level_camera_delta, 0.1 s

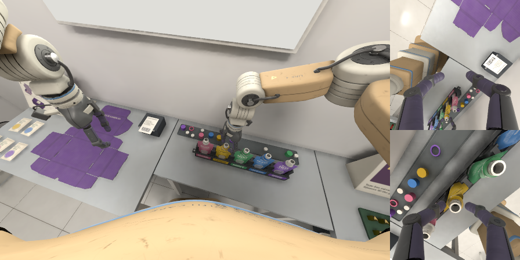R 146 531 287, 0 100 0, 41 0 -91, 35, tips 0 -25 146, 0 26 146. L -277 345 219, 0 100 0, -32 0 95, 40, tips 0 29 146, 0 -28 146. Base. Head 0 55. Camera 685, 0 82 57, 100 0 0

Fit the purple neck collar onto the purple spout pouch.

R511489513500500500504t500497500i500501500 L500500500500500500501t500501500i500499500 E500500
